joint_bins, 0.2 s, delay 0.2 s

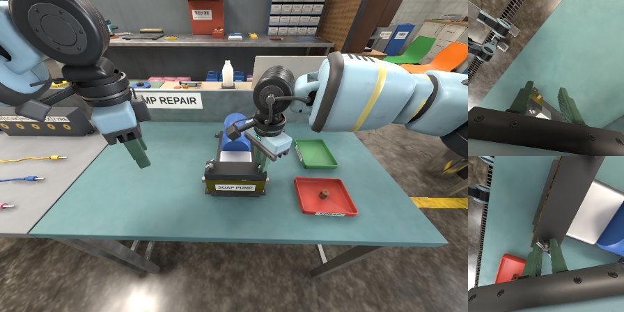R joints 134 23 -97 96 -79 87 -52, 513 -76 110, -1 0 -100, 84 54 -1, 15. L joints 144 45 -91 111 110 -98 6, 457 197 207, -1 1 -100, 88 48 0, 45. Torso joints 334. Base. Head 0 45. Camera 219 0 437, 71 0 -71, 0 -100 0

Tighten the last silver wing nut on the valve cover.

128 128 128 128 128 128 128 105 128 128 128 128 128 128 128 104 128 128 128 128 128 128
